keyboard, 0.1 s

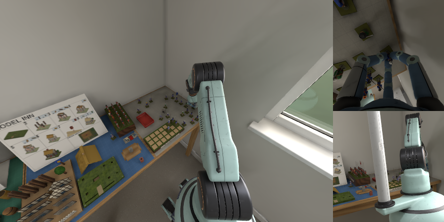R 234 651 695, 24 96 15, 96 -21 -19, 6, tips 0 -11 146, 11 6 146, -9 4 146. Base. Head -41 46. Camera 698, 0 72 70, 100 0 0

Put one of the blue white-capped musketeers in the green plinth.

> x6
